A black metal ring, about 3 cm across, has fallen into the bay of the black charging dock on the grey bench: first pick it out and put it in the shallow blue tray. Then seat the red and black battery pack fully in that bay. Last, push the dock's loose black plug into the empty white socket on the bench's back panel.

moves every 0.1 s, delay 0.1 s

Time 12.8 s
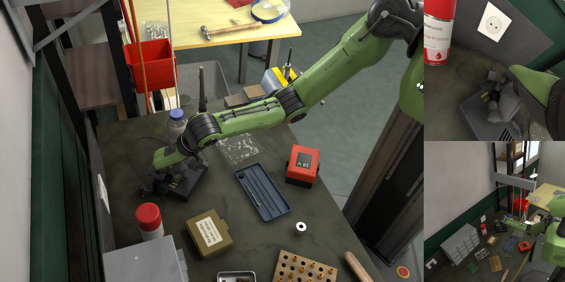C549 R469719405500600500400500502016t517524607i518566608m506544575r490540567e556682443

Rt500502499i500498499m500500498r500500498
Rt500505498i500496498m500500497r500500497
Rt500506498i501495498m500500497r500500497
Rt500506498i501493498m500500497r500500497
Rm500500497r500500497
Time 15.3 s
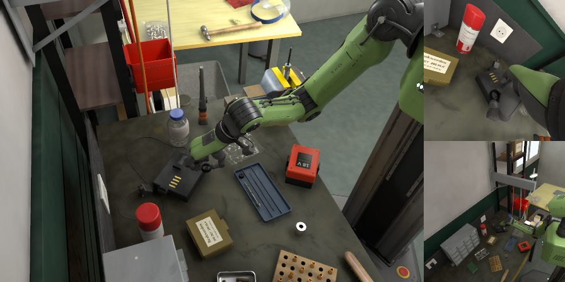C549 R499708406504600506400504491014t517526607i517566608m506545563r490543556e569689451

R558506502500491498500
R557507505499490499500
R555510507497490501500
R545515507497491502500
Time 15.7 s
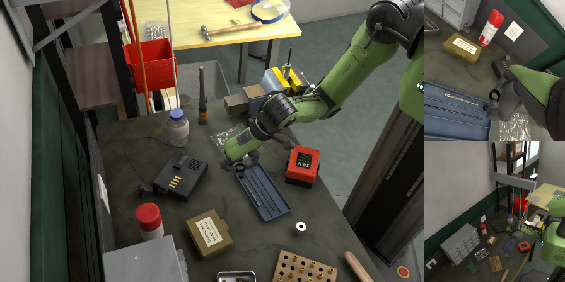C549 R523711408504600505403505478014t517526607i517566608m506545563r490543556e587694459

R533518506497492502500
R517517503497495502500
R506513500498497502500
R501507499499498501500
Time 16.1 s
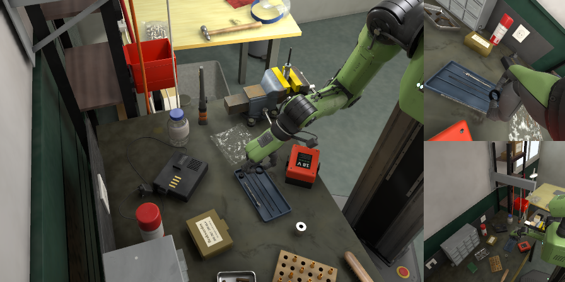C549 R534717410500600501405500468014t517526607i517566608m506545563r490543556e604693469

hold
hold
hold
R500502497
R499504495499500499500
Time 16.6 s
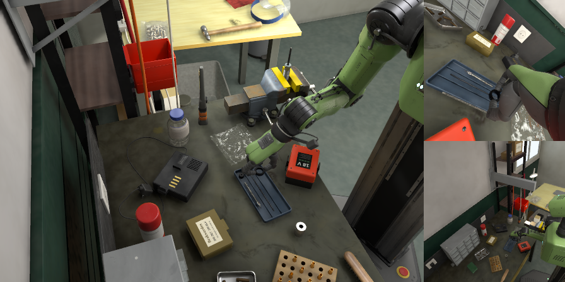C549 R534718410499600501406500467014t517526607i517566608m506545563r490543556e605693470

R500510494499499499500
R500514496
R500514499
R500510500
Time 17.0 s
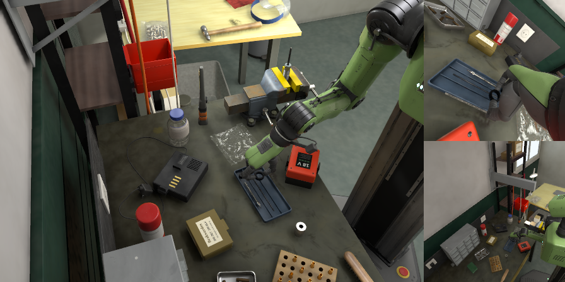C549 R534722408500600500406500466014t517526607i517566608m506545563r490543556e607694468

R500505500499500500500
hold
hold
hold
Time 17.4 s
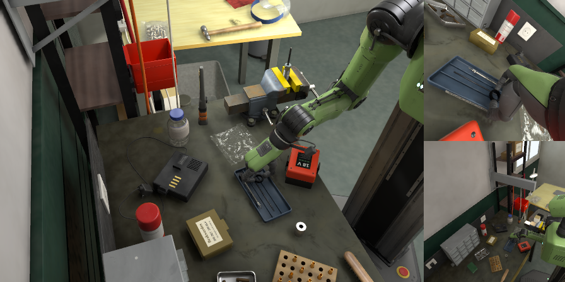C549 R534724408500600499406500466014t516526607i517566608m506545563r490543556e607694468

hold
hold
hold
hold
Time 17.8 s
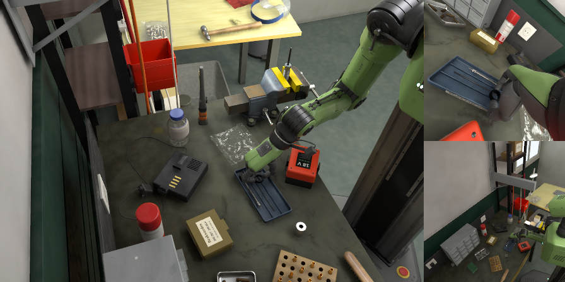C549 R534724408501600499406500466014t516526607i517566608m506545563r490543556e607694468

hold
R500500500
hold
hold
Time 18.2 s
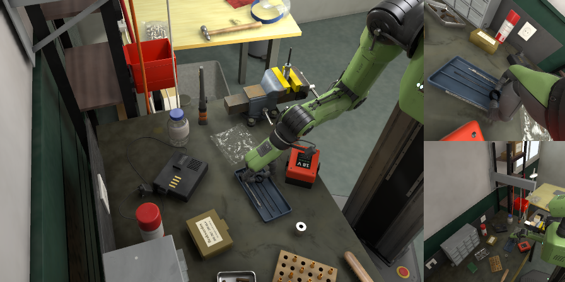C549 R534724408501600499406500466014t516526607i517566608m506545563r490543556e608694467

hold
Ri501493497
Rt500502499i501497499
R499502501t500499500i500501500
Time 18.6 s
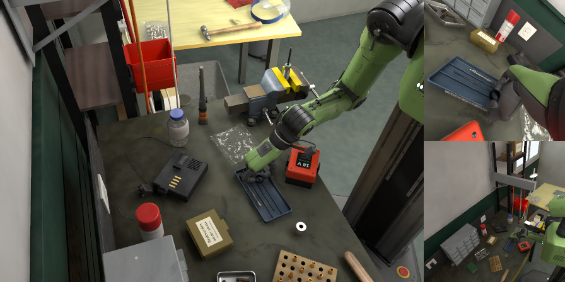C549 R534724408501600499406500466014t517526607i517566608m506545563r490543556e608694467

Rt500498500i500502500
Rt499496501i499503500
Rt499495501i499503499
hold
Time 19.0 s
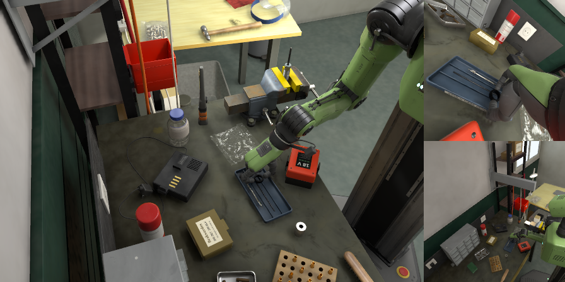C549 R534724408501600499406500466017t517525606i517569608m506545563r490543556e607694468

Rt500496500i500502500
Rt500497500
R500501501500500500500
hold
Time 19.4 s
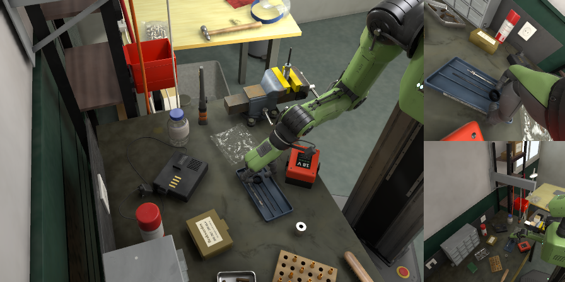C549 R534724408501600499406500466022t516520606i517571608m506545563r490543556e607694467

R500500501
R500498501
R499493500
R499488499t500502501i500501500m500499502r500499502
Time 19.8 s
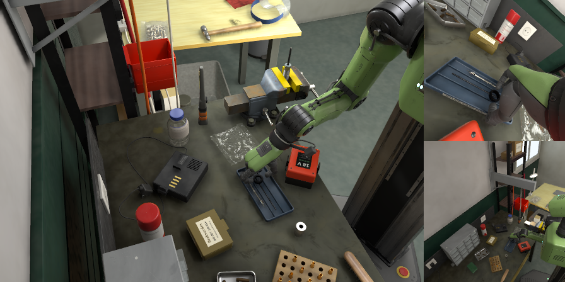C549 R534724408501600499406501466024t516519606i517571608m506545563r490543556e607694468

R499484499501500501500t500502500m500499506r500499505
R500481500r500499505
R500481500m500500506r500499505
R501483500500501500500t501501500i500499500m500500506r500499505
